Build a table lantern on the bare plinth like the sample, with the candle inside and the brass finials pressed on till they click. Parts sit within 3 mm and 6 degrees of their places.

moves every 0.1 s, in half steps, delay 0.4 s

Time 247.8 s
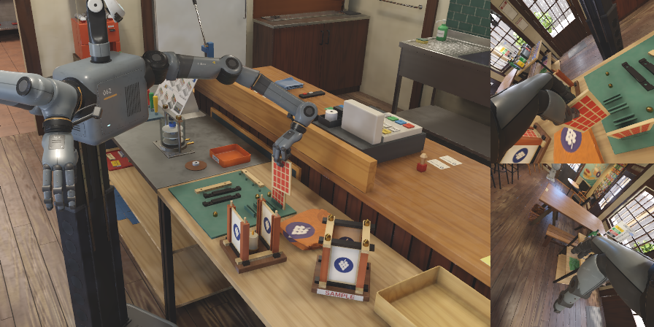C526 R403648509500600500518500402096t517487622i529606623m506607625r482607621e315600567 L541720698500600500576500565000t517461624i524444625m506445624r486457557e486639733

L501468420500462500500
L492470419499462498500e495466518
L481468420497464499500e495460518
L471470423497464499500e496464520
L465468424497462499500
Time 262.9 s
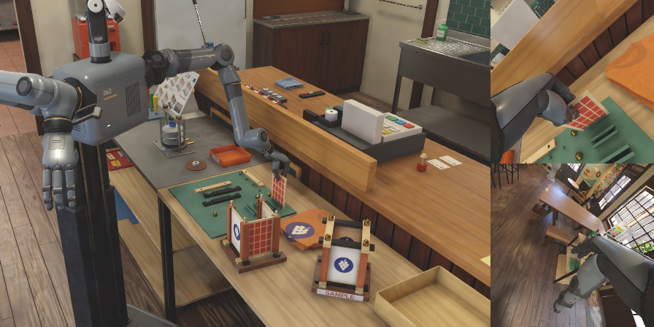C526 R403648509500600500518500402096t517487622i529606623m506607625r482607621e315600567 L541750722501600500410501457000t517462623i524445625m506445624r487460561e477631750

L499466498e493472508
L491442491500508500500e484460517
L481426480500516500500
L466434468499526503500
L458448456499534503500
L458460451500538500500
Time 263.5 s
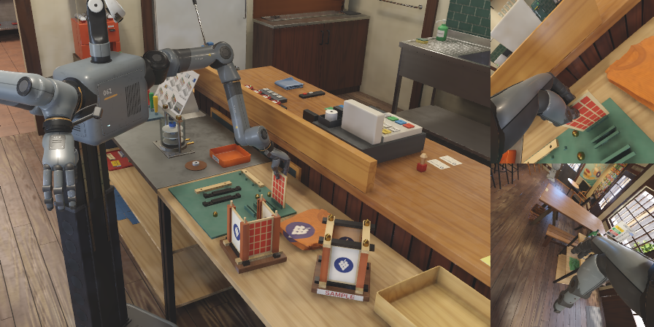C526 R403647509500600500518500402096t517487622i529606623m506607625r482607621e315600567 L541747722501600500410501457000t517462623i524445625m506445624r487458557e476629751

L459464449500538500500
L461466448498538501500
L461464448498538501500
L464464449500538500500
L465462446500540500500
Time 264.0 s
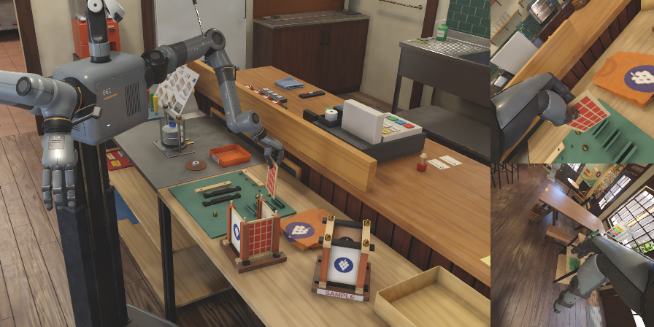C526 R402648509500600500518500402096t517487622i529606623m506607625r482607621e315599567 L532730713501600500402501482000t517462623i524445625m506445624r486458556e467619759

L466464445499538503500
L470464443499538503500
L472464443498538501500
L475464443498538501500
L475464443500538500500
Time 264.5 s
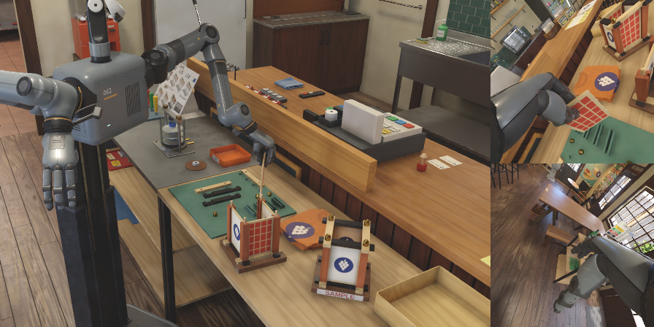C526 R403648509500600500518500402096t517487622i529606623m506607625r482607621e315599567 L521720698501600500402501518000t517462623i524445625m506445624r486458556e461615763

L477462440499538498500
L480464441498538501500
L481462438498538501500
L484462439500538500500
L484464436500538500500
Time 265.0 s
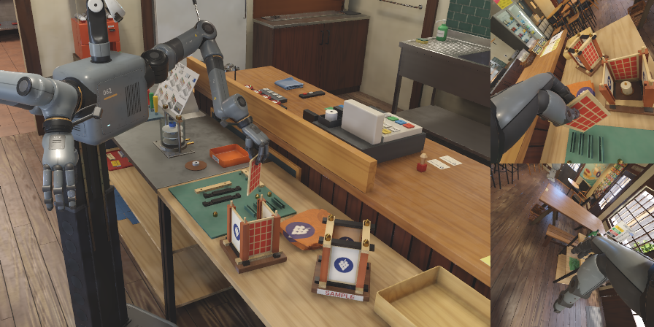C526 R403648509500600500518500402096t517487622i529606623m506607625r482607621e315599567 L514712685500600500413500549000t517462623i524445625m506445624r486458556e459612764

L487464437499538498500e527486473
L487466437499538498500
L490476438499536498500
L492496446500532500500
L496516469498520501500
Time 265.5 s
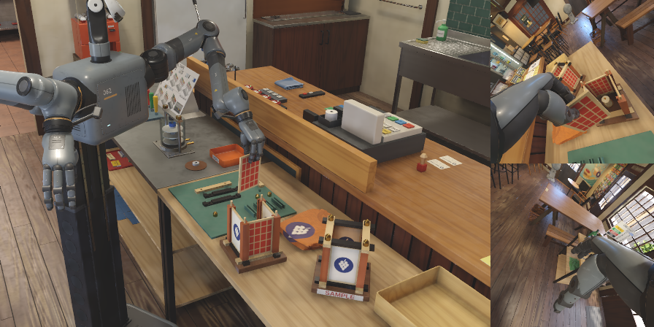C526 R403647509500600500518500402096t517487622i529606623m506607625r482607621e315599567 L508700666500600499438500579000t517462623i524445625m506445624r486458556e463611761

L499528489
L500520500500502500500
L499506503
hold
hold
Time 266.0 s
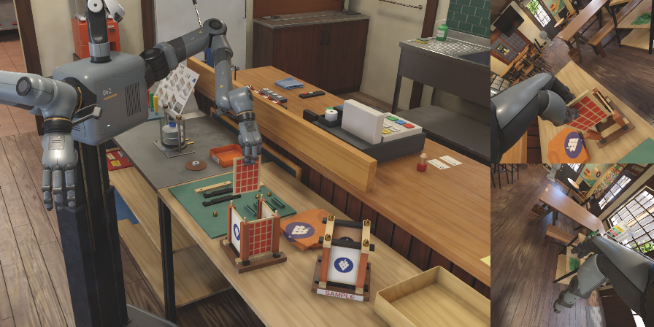C526 R402648509500600500518500402096t517487622i529606623m506607625r482607621e315599567 L505696652501600499464501593000t517462623i524445625m506445624r486458556e471609752

Li499513494m500507497r500499500
hold
hold
hold
hold
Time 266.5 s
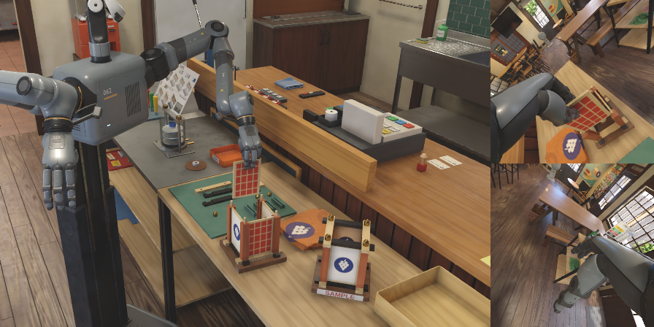C526 R402647509500600500518500402096t517487622i529606623m506607625r482607621e315599567 L505700652500600499465501594000t517462623i524445625m506445624r486458556e473610751

hold
L504502503497498499500
L507504505496496500500
L507510505496494500500
L507518505496496500500
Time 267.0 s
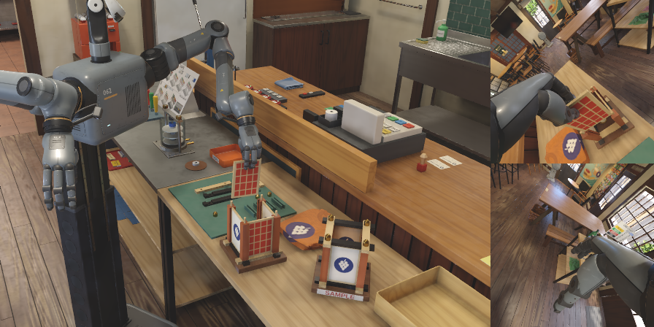C526 R403647509500600500518500402096t517487622i529606623m506607625r482607621e315599567 L505700652500600499465501594000t516462623i524445625m506445624r486457556e473610751

L504522505496498500500
L503520501
hold
L500504500
hold
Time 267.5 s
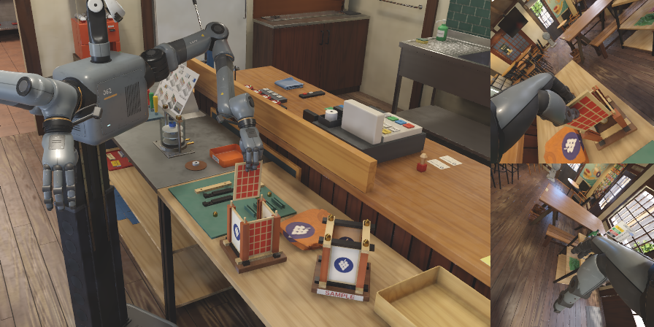C526 R403648509500600500518500402096t517487622i529606623m506607625r482607621e315599567 L507703653501600495462505592000t516462623i524445625m506445624r486457556e472612752

L498500501
hold
hold
hold
L500502500
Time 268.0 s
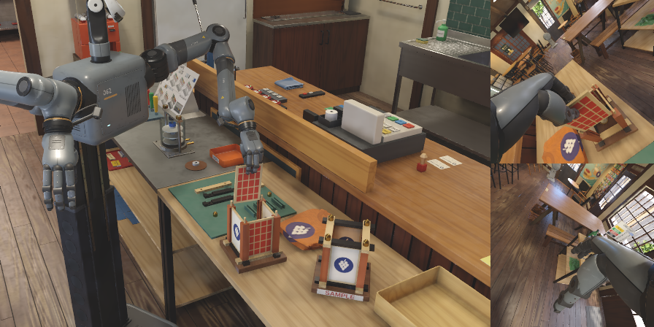C526 R403648509500600500518500402096t517487622i529606623m506607625r482607621e315599567 L507705652501600494462505592000t516462623i524445625m506445624r486457556e473613752

L500504500
L500506500
L500504500
L500502500
hold
hold
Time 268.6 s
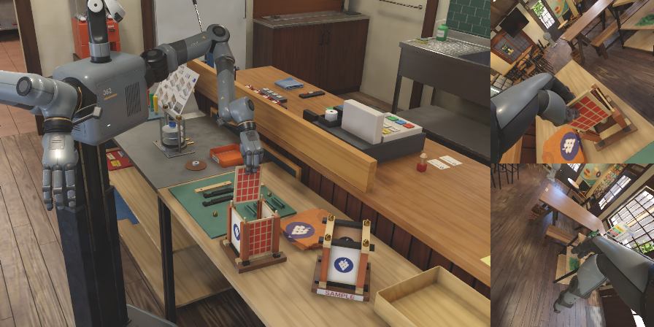C526 R403648509500600500518500402096t517487622i529606623m506607625r482607621e315599567 L507705653500600495462505592000t516462623i524445625m506445624r486457556e473614752

hold
Lt504480492i499513495
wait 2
L501502502
L503504501
L503506501
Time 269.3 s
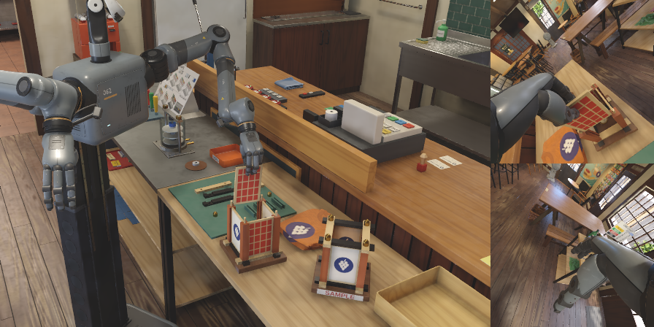C526 R403648509500600500518500402096t517487622i529606623m506607625r482607621e315599567 L507706653501600494462505592000t517462623i524445625m506445624r486457556e473614752

L501506502
L500504500
hold
hold
hold
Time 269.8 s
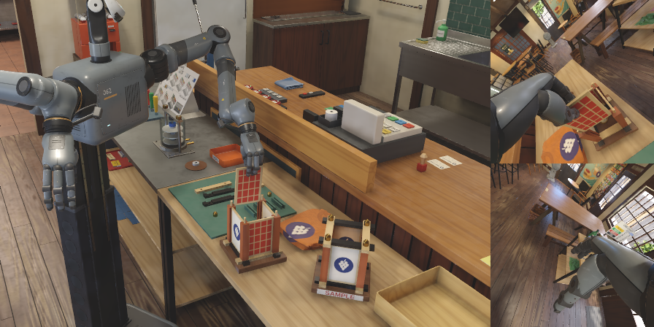C526 R403648509500600500518500402096t517487622i529606623m506607625r482607621e315599567 L507707653501600495462505592000t517462623i524445625m506445624r486457556e474614752

hold
L495510498503500496500
L489520496504502494500
L490536498504502494500
L495552498
L497574499501500497500
L498590501
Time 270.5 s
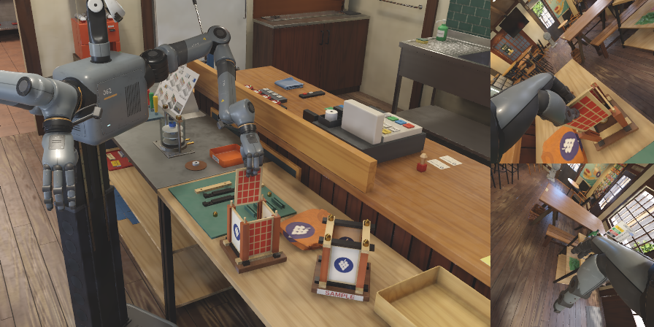C526 R403648509500600500518500402096t517487622i529606623m506607625r482607621e315599567 L507708652502600495462505592000t517462623i524445625m506445624r486457556e474616752

L499594503
L501590502
L499574503
L498552501
L500532500
